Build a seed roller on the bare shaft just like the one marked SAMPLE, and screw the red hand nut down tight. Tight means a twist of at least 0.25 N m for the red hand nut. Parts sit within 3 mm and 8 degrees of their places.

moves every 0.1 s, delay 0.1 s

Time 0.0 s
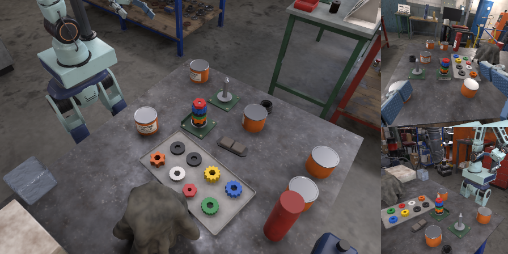C550 R453635506564529429440461430138e375552504

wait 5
B501501500
B509505500
B522511500
B530516500
B528515500
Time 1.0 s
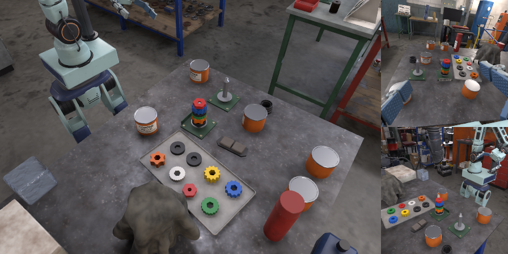C550 R457635505564529429440461430138e379552503

B517509500
hold
hold
hold
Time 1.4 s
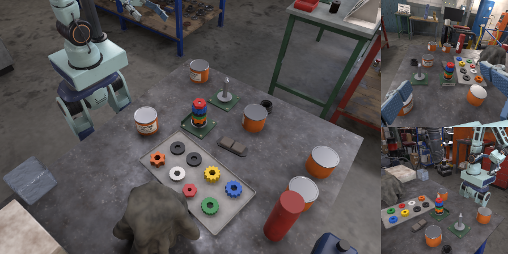C550 R467635502564529429440460430138e388552501

hold
hold
hold
hold
R500501499501501500500
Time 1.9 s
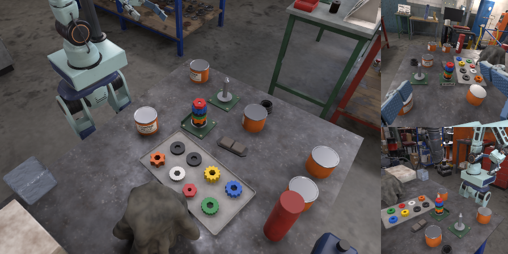C550 R466635502564529429440461430138e388552501

R500502497502502500500
R501503493503504501500
R502504490505506501500
R502505488507509501500
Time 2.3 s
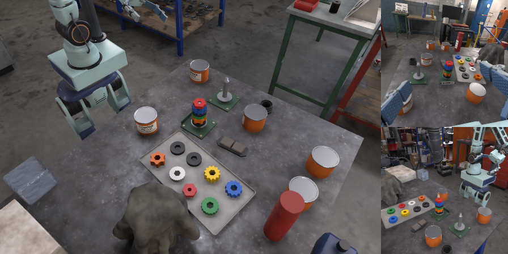C550 R466636501561531427438462431138e388552500

R502506486509511501500
R502508483510512501500
R503508482512513500500
R503508480514515500500
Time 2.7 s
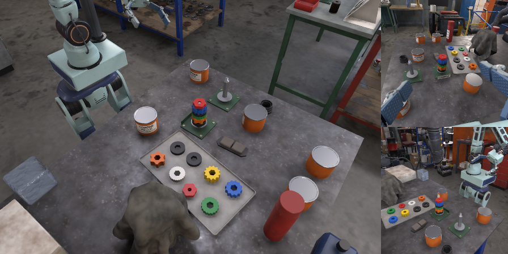C550 R467638495549541423428469437138e388552499

R504507479515516499500
R506507478515517497500
R507506477515517496500
R509504476515516496500e496500499
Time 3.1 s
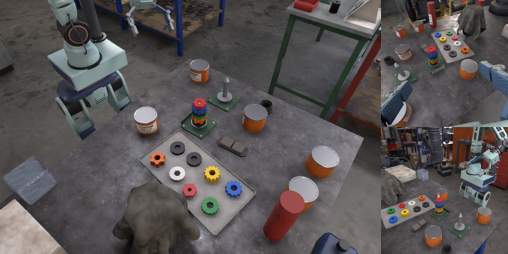C550 R469642486531557424414483452138e387552498

R510502476514514495500e495500500
R511501475512512495500e497500500
R513500474509510495500e500500501
R513500474507507496500e503500502
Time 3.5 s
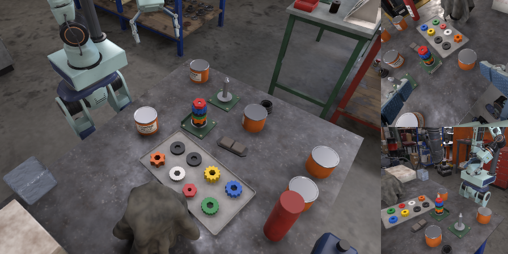C550 R473643475519571432405497470138e387552497

R512500474504504497500e504500502
R511501473502503498500e506500501
R511502472502501499500e508500501
R511503472e508500500
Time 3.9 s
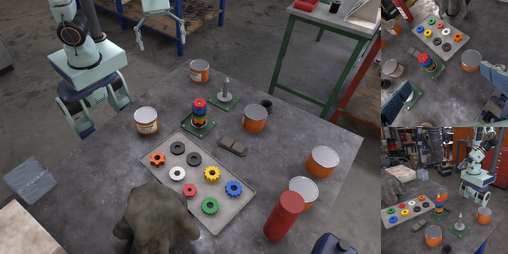C550 R479643463516575436402503479138e389552498

R509503471e509501499
R508505471500500500500e510501498
R507506470500499501500
R507507471500498501500
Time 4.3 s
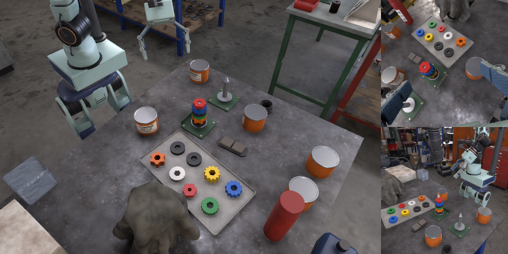C550 R483645451516577438402503479138e393552498

R506509474500496502500
R504512477500495504500
R504515482500494505500e511502487
R504517485500493505500e510502484
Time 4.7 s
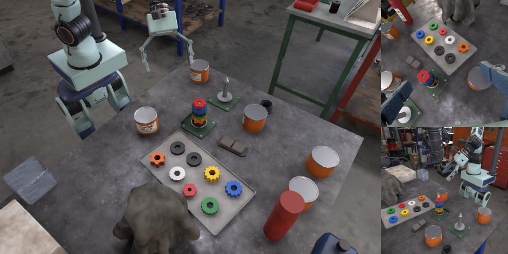C550 R485649440516578439403499474138e398552495

R503519486501492505500e509502480
R503519488502491505500e506502481
R504517492502491504500e504503482
R503515494502492503500e502503481
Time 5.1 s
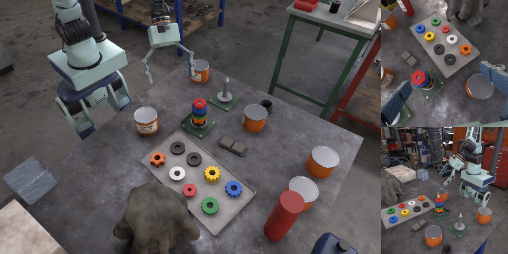C550 R487657434517580442407492463138e402553487

R503512494502492502500e499503481
R503510494502492501500e497503481
R504509495502493500500e496503482
R504506495503493500500e494503482
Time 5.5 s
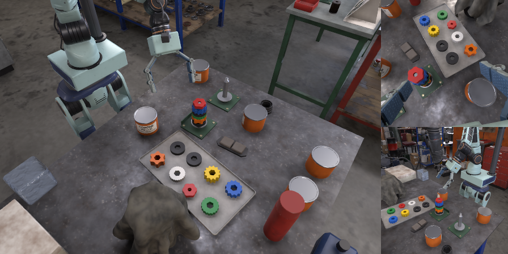C550 R489663432520582447413490452138e403555479

R504503495502493499500e492503483
R504501496502493498500e491503484
R504500496502494498500e491503486
R504498496501495498500e490504487
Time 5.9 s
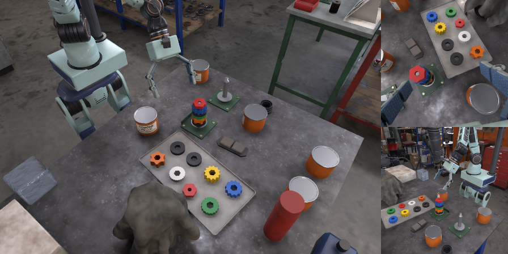C550 R490664430527584452419493442138e399556471

R504497496501495498500e490504489
R503496496501496498500e490503490
R503495496500496497500e490502491
R503495496500496497500e490502493
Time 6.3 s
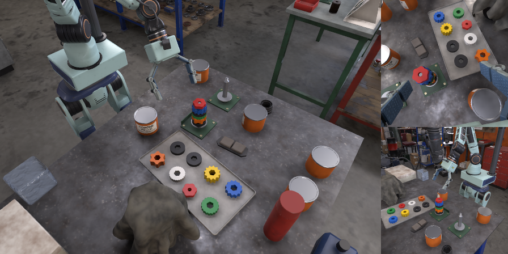C550 R492663428532584456422496437138e395558466

R502495497500497498500e491502494
R501495497500498498500e493501495
R501496498500498498500e494501497
R501497499e496501498
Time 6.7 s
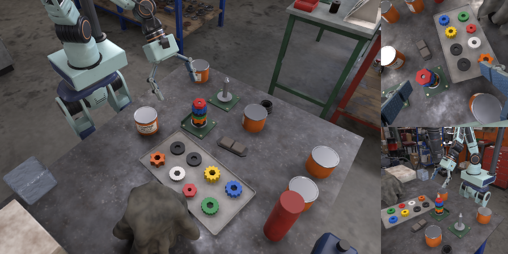C550 R493661427537583458426499433138e391558463

R501498499e498501498
Re499500499
hold
hold
